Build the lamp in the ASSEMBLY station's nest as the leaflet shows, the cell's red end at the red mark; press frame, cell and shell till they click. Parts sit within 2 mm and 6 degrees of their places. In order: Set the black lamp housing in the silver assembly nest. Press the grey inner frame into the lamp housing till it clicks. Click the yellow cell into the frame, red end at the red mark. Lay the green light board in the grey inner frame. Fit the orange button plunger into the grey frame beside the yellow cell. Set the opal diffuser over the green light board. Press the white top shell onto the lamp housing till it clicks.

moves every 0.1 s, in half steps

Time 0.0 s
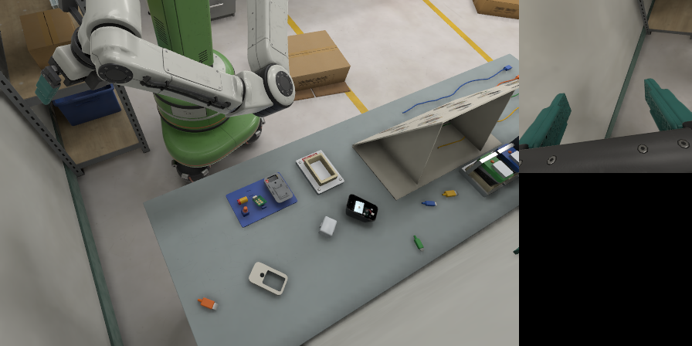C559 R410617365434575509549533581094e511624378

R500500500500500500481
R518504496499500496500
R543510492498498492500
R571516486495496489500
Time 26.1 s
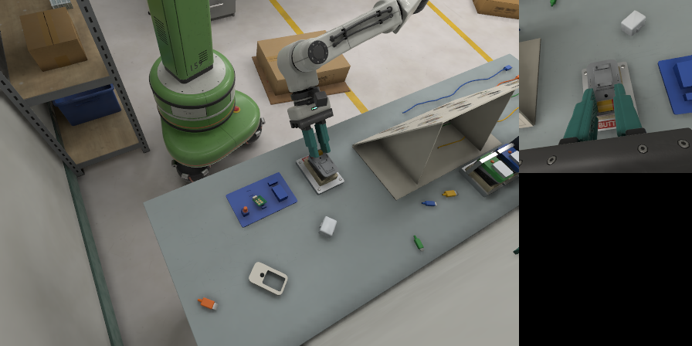C559 R548659361534569437412500452024e595594440

hold
hold
R500504500
R500500502
R499496502
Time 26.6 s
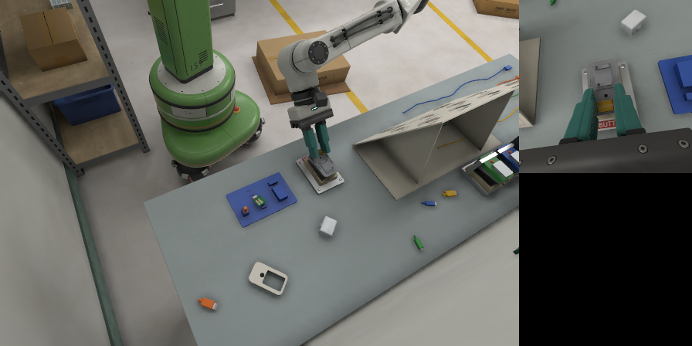C559 R548659361534570437412500452024e596594440

R499492502
R500492500
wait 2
R500498500
hold
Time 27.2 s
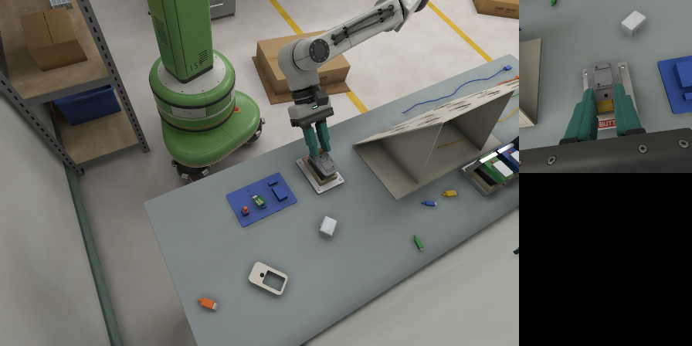C559 R548658361534570437412500452024e596593440

hold
R500502500
R500506500
R498506500
R498504500500500500510
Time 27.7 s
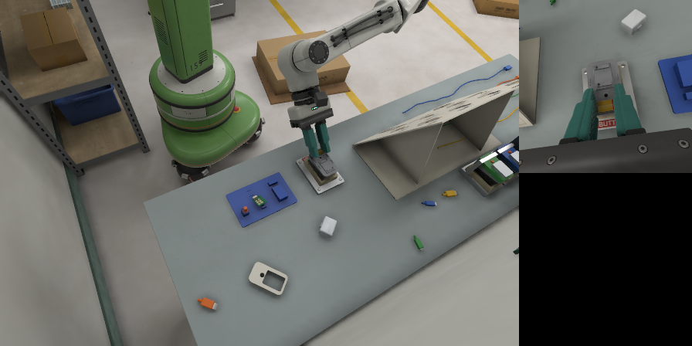C559 R548659361534570437412500452024e596594440

hold
hold
hold
hold
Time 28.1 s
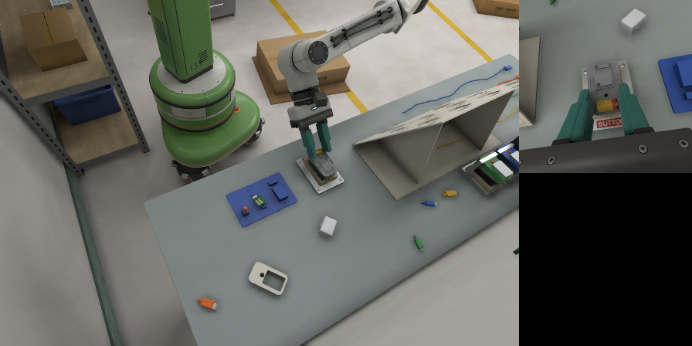C559 R548659361534570437412500452034e595594440

hold
R500496500
R495476495
R485458489498498499500
R462464470495498497500
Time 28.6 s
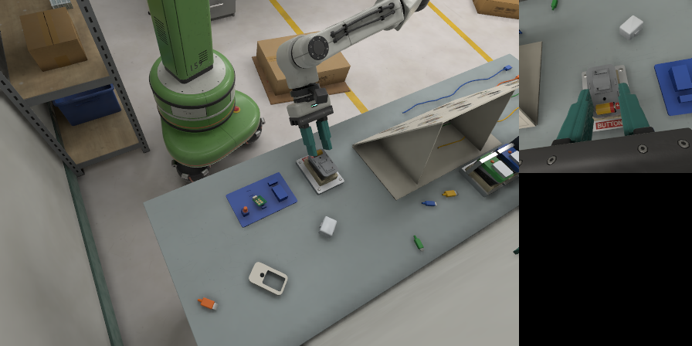C559 R546655360535570437412500452034e595592438

R439484450493496496504
R424504440493496496500
R420512439493496496500
R420516438493496496500
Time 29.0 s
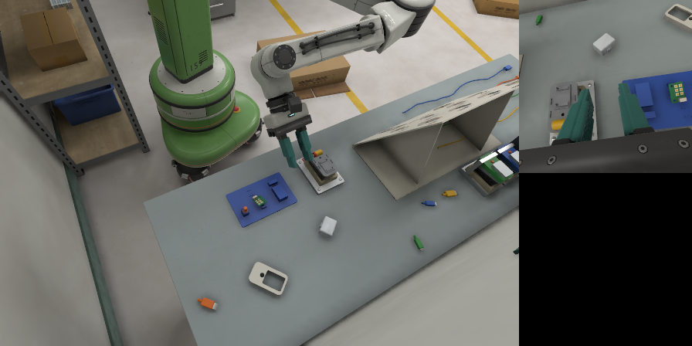C559 R532654349538565435414500449034e585597416

R422518440493496496500
R427520441493496496500
R430522446493496496500
R445528459493498496500
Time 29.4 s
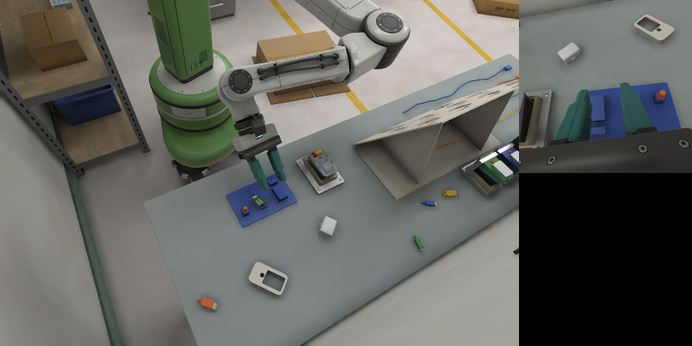C559 R516659336543561433415500447038e569604398

R463534474495498497500
R482522486
R493508496
hold
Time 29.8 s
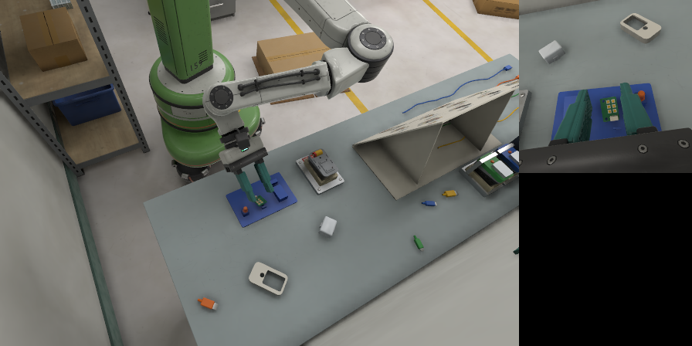C559 R511663332544559432416500446038e563608393

hold
R500512500
R500526500
R500528500
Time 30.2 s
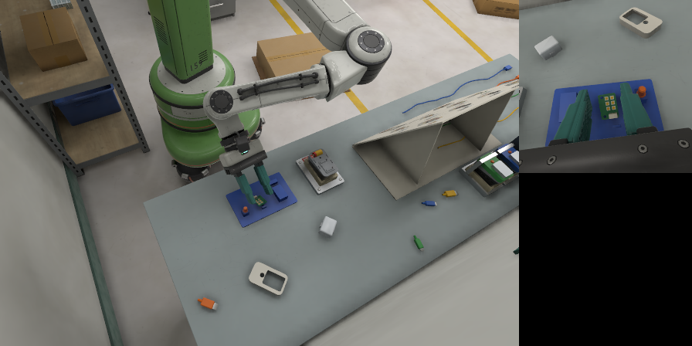C559 R511667332544559432416500446038e563609393

R500520500
R500514500
R500508500
hold
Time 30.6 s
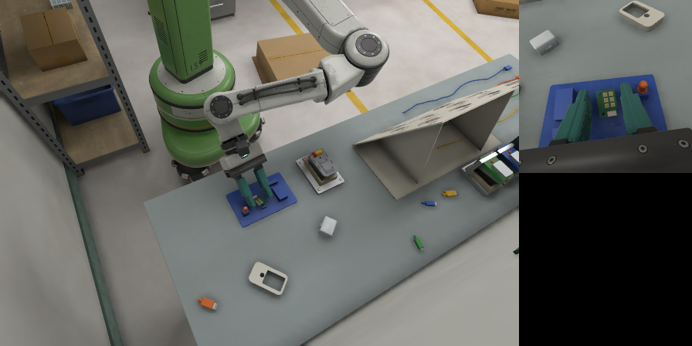C559 R511670332544559432416500446038e562611393

R498500500
R498500500500500500481
hold
hold
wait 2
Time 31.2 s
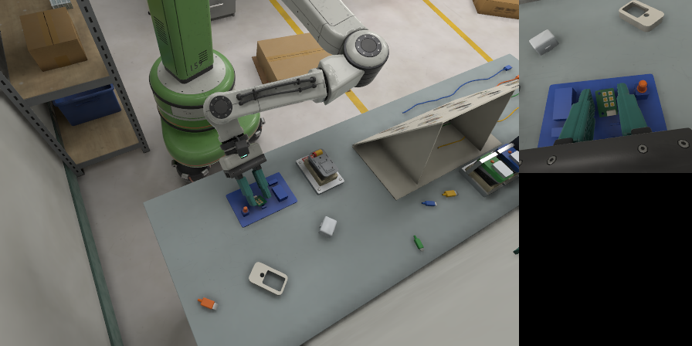C559 R511670332544559432416500446026e562611393

hold
hold
hold
R500500500500500500495
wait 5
R505476503502500501500
R514452507507502504500
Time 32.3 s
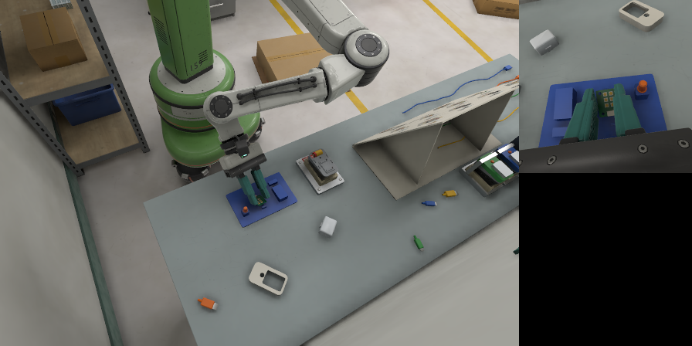C559 R511668332544559432416500446023e563610394

R537444518512502509500
R560452529517502512500
R578460537522504513500
R585468540524504513500
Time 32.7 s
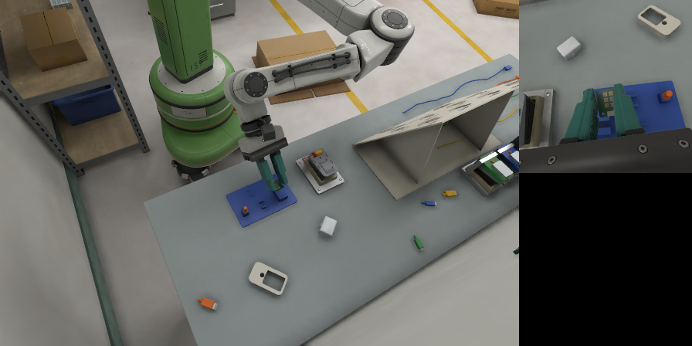C559 R522658338537570439415500448023e576602405

R588472541522504513500
R586472542522504513500
R586474542522504513500
R581480539521504512500
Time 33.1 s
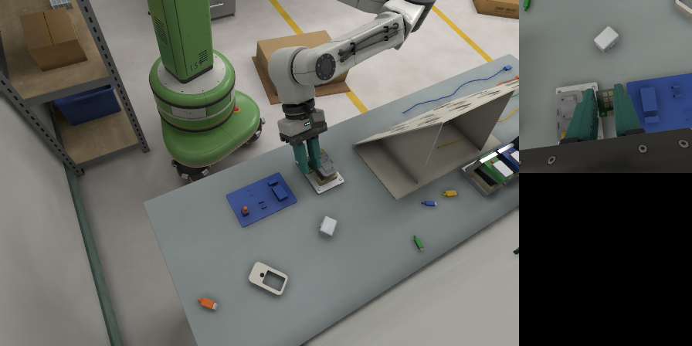C559 R541652347528582451413500450023e590595426

R569498533519504510500
R553516525514502509500
R530530516510500506500
R510532506505500503500
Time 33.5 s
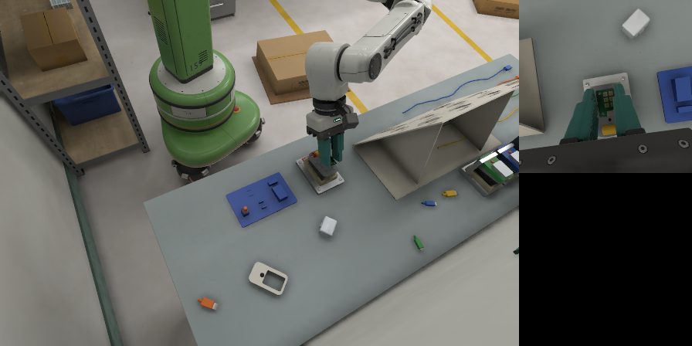C559 R552654352522589460412499452023e595596437

R500520502
hold
R500500500
hold
hold
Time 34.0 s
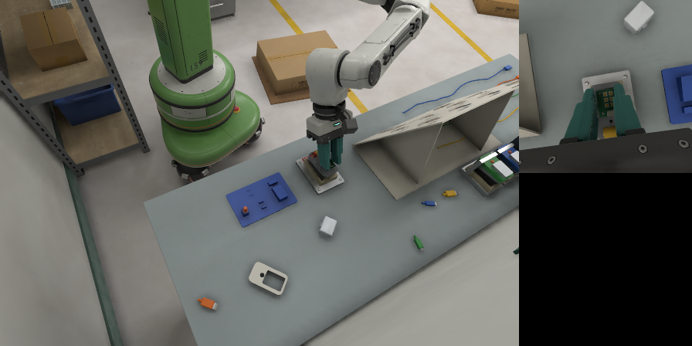C559 R553657353521589460412500452023e595598438

R500504500
R500510500502500500500
R500512500
R500510500
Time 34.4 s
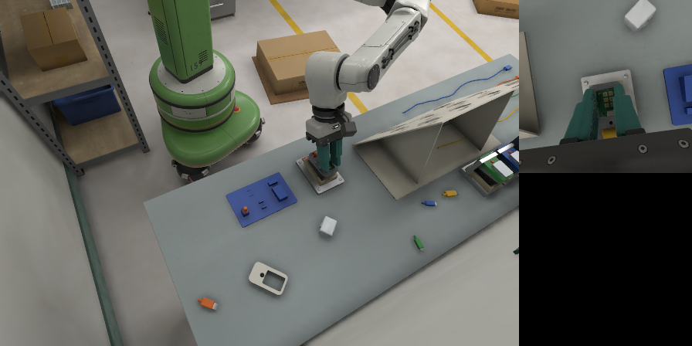C559 R553659352522590461412500452023e594598437

hold
hold
hold
R500500500500500500510
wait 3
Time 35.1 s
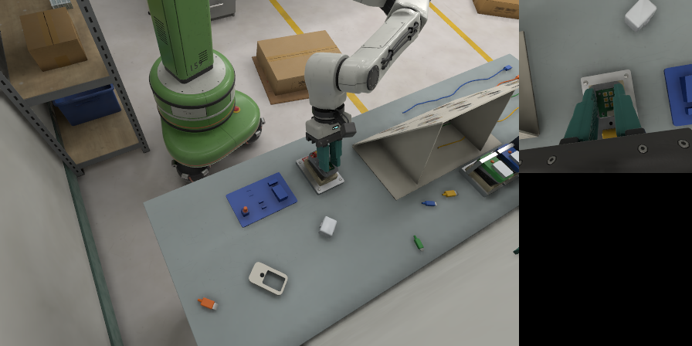C559 R553659352522590461412500452024e594599437

hold
hold
R498488499498500500500
R493464496496500499500
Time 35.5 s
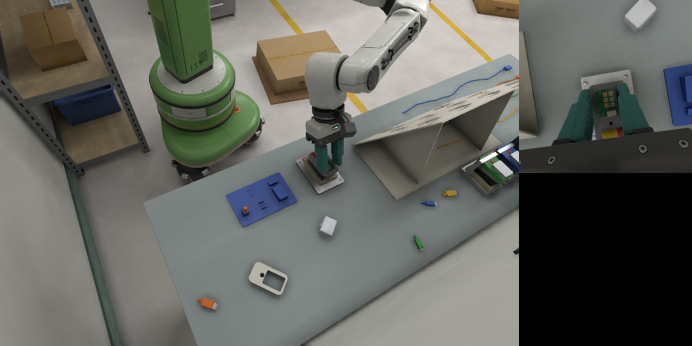C559 R552659352521589461412500452033e594599437

R476456485493500497500
R448470469490500494500e481476443
R424490456488500493493e466492417
R415504452488500493500e458508409
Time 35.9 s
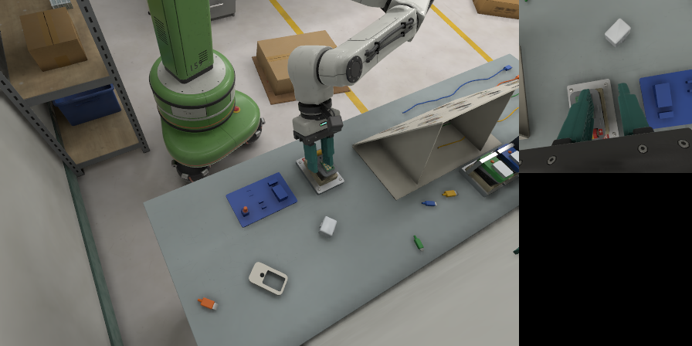C559 R543653346525586455412500452033e591595427

R415512452486500493500e452512410
R415516452486500491500
R415512452486500491500
R415514452486500493500
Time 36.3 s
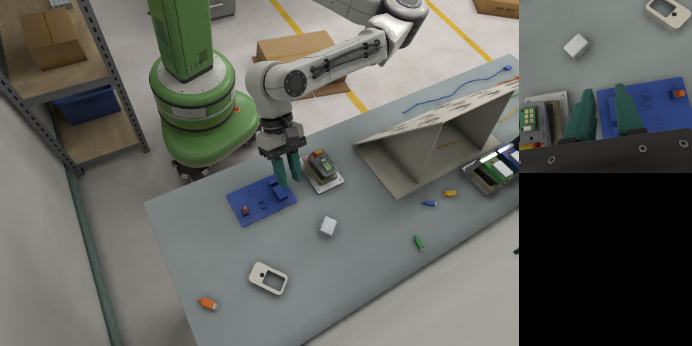C559 R524655336529579447412500452026e579598408

R417514453486500493500
R422512456486500493500
R429514461488502493500
R441514466490502494500
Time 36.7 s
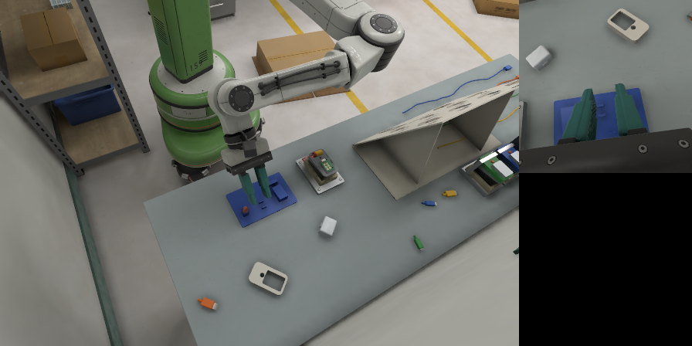C559 R508659327533572439412500452026e564602393

R460510477493500496500
R482504492496500499500
hold
hold
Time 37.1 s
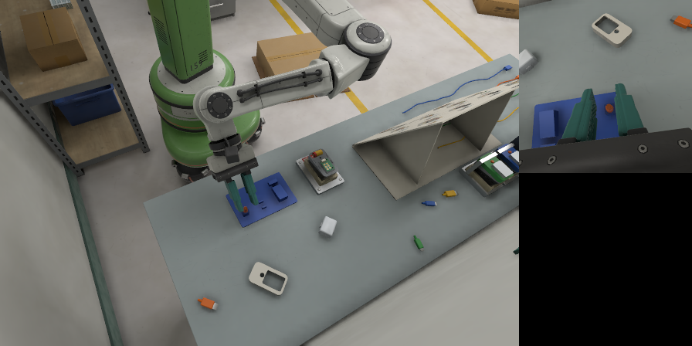C559 R502660324534570437412500452026e559603389

R500500500
R500508500
R502520500
R500526500
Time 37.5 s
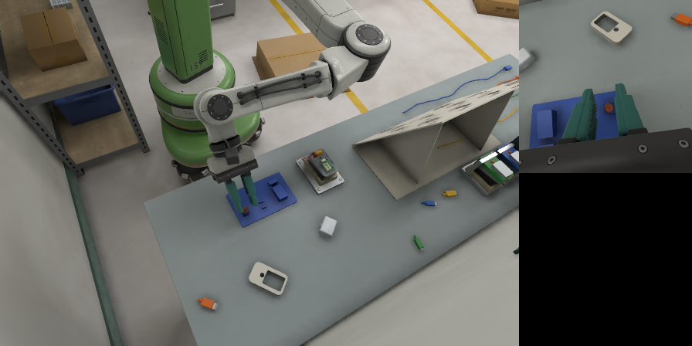C559 R503662324534570437412500453026e559604389

R500524500
R500518500
R500512500
R500506500
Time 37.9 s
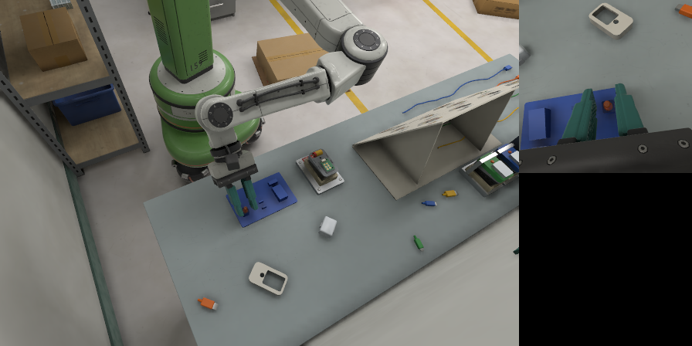C559 R503666324534570437412500452026e558607390

hold
hold
R500500500500500500480
hold
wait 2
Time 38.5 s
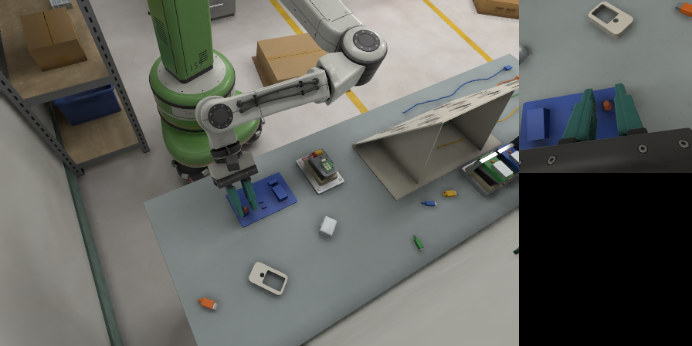C559 R503667324534570437412500453021e558607390

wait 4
R499498502500500500497
hold
hold
R500500500
hold
hold
hold
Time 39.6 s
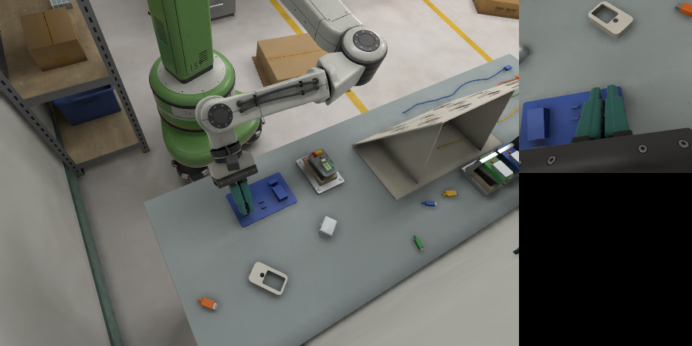C559 R503667324534570437412500453007e558607390

R500478500
R503454503
R523442517
R547444534
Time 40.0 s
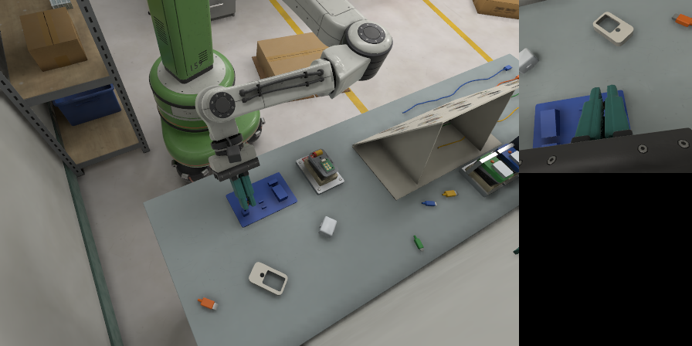C559 R504659325534570437412500453007e561603391

R567456550
R577470558
R582478561e573470575
R584480561
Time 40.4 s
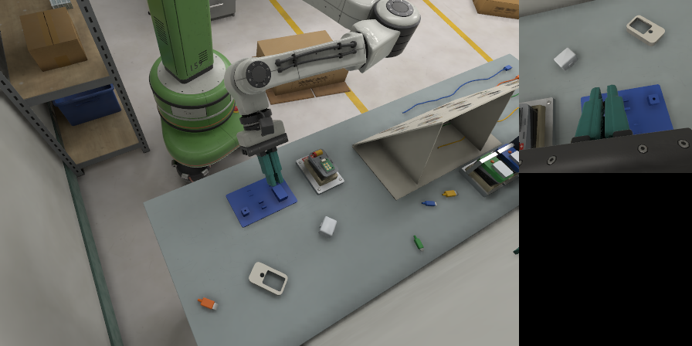C559 R520652337534569437412500453007e576596404

R584482563
R584484563
R582484561
R579488558
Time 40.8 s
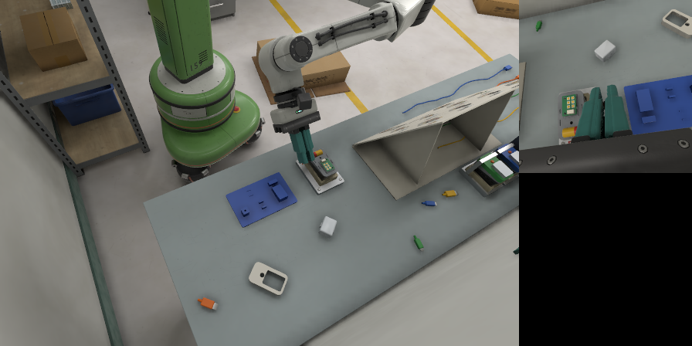C559 R538648350534569437412500453007e590591426

R567504548500498500500
R550522538
R528532522
R511532510
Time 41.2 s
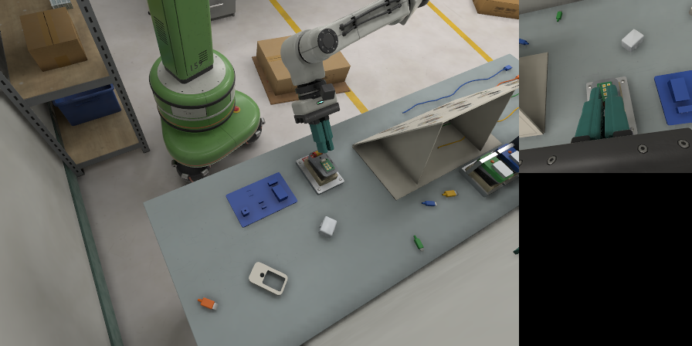C559 R549650358534569437412500452007e596591441

R500520500
R500506500
hold
hold
R500502500
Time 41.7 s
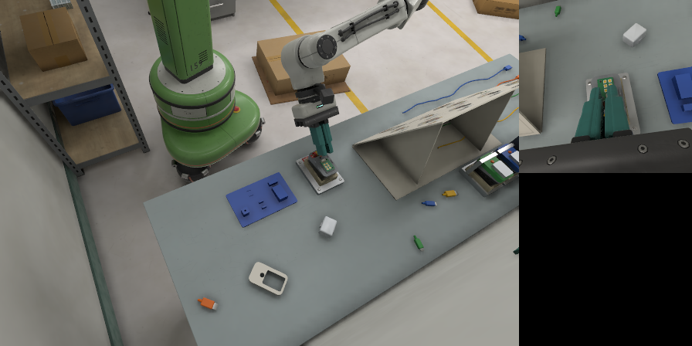C559 R549654358534569437412500452007e596593441

R500506500
R500508500
R500508500
hold
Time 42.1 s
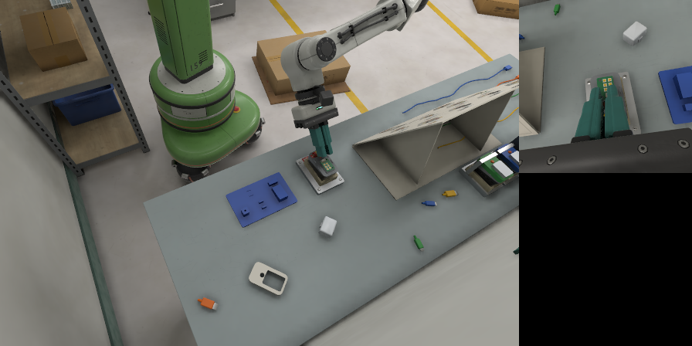C559 R549656358534569437412500452007e596594441

hold
hold
R500506500
R500510500
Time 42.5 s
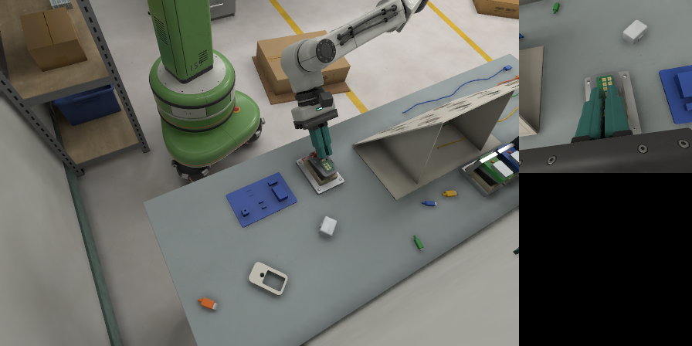C559 R549657358534570437412500452007e596595441

R500512500
R500508500
R500506500
R500502500500500500510
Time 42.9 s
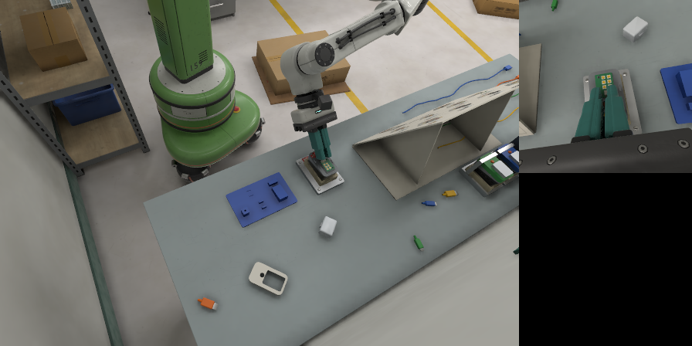C559 R549659358534569437412500452007e596596441

hold
R500500500
hold
hold
hold
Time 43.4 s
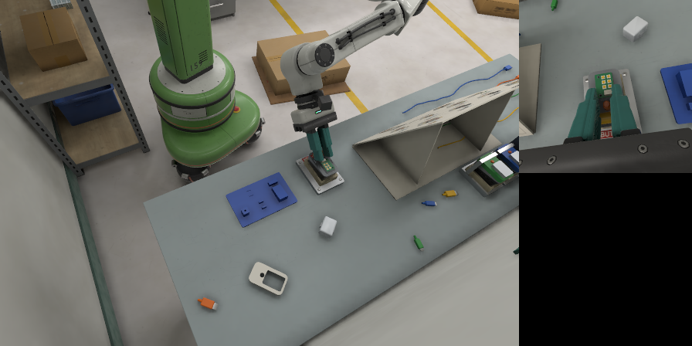C559 R550659358534569437412500452017e596596441

R500496500
R501476498500496500500
R502456489500490500500
R501462461500480498500
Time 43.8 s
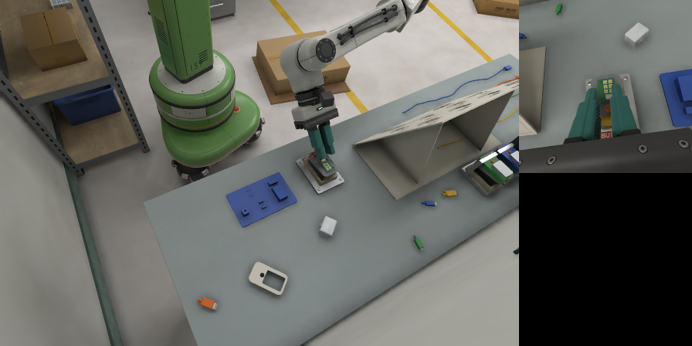C559 R550654357536569438414500449017e595594439

R503484432500470498540
R501504418500466500500
R501514418500466500500
R501518418500466498500
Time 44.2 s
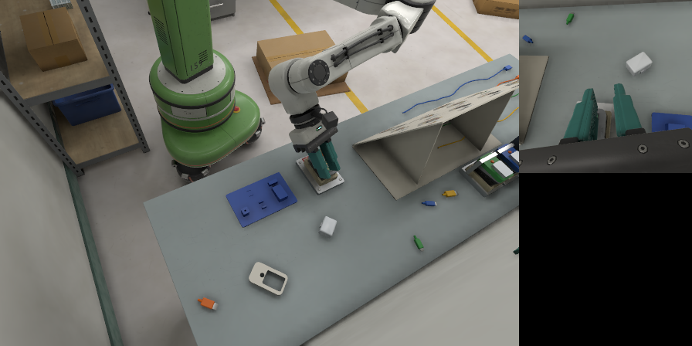C559 R550653341550569448428500431028e587597420

R501520418498466499500
R502522419498466499500
R503524423500468498500
R502528436500472498500
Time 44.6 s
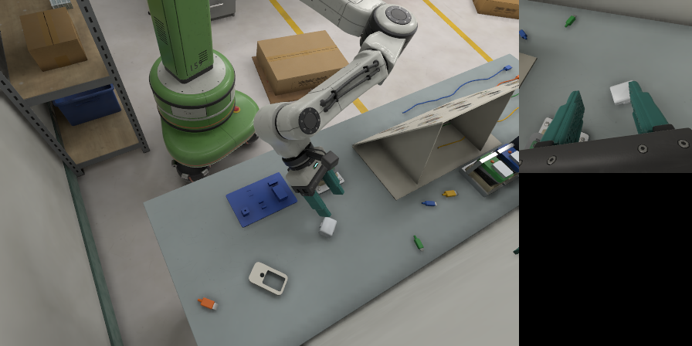C559 R551658324562569462448500415057e574603402

R500530455498478499500
R501520477498488500500
hold
hold
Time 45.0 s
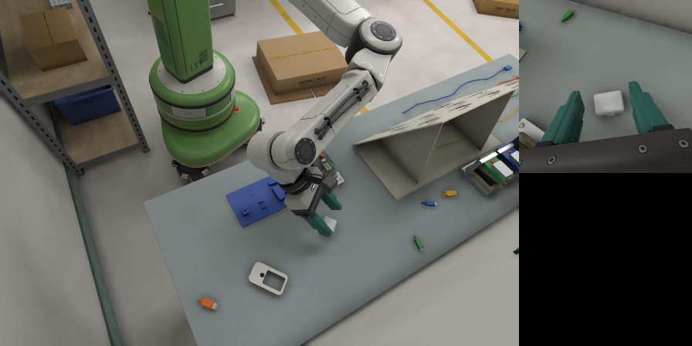C559 R551663318566569469457500410057e567606397

hold
R500512498500500498500
R500526498
R500528500
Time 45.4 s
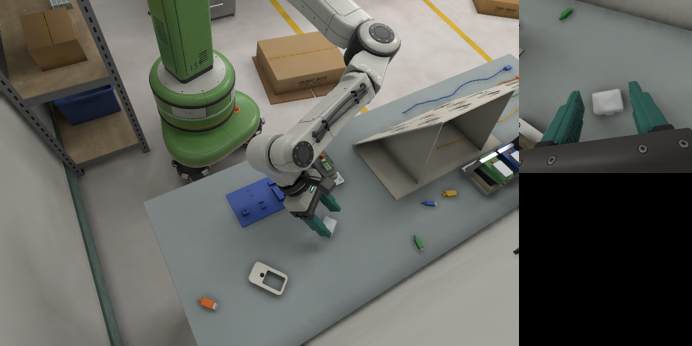C559 R551665318566568469457500410057e567608396

R500520500
R500514500
R500508500
R500504500
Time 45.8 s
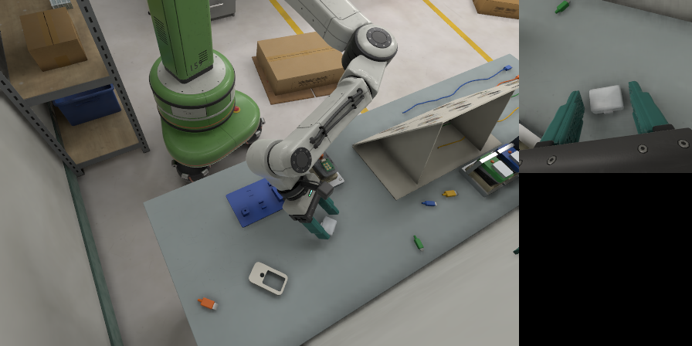C559 R551669318566568469457500410057e566610396

hold
hold
R498498500500500500479
hold
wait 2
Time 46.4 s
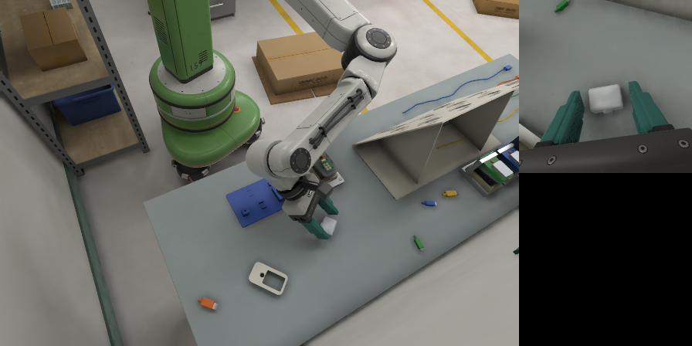C559 R551669318566568469457500410057e566610396

hold
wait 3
R500500500500500500495
hold
hold
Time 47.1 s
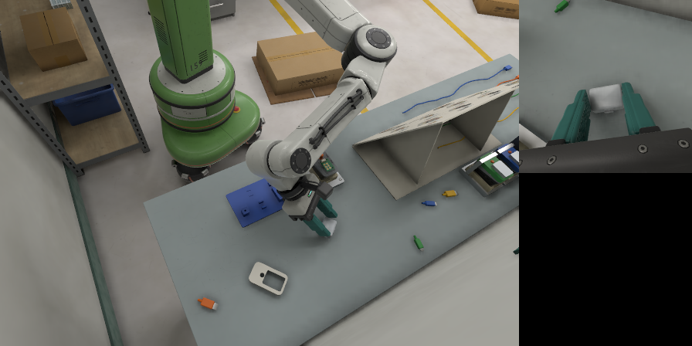C559 R551669318566568469457500410041e566610396

R501476504500490500500
R502454510500482500500
R501444520500472500500e488470484
R503450532500466500500e491462486
